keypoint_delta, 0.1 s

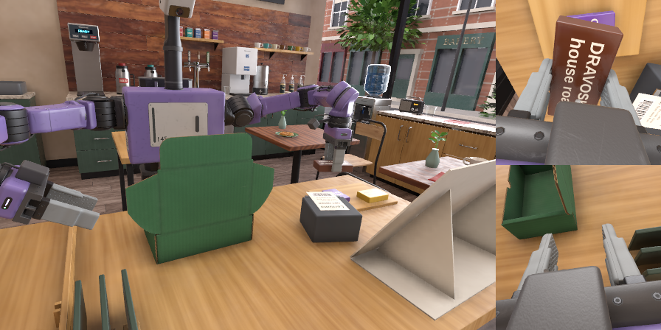R -261 246 451, 76 50 41, 48 0 -88, 52. L 282 278 883, 0 100 0, 13 0 -99, 55. Base. Camera 401, 2 31 95, 100 -5 0

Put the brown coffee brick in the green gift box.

R500500500 L431495454482500504516500496 B500500500
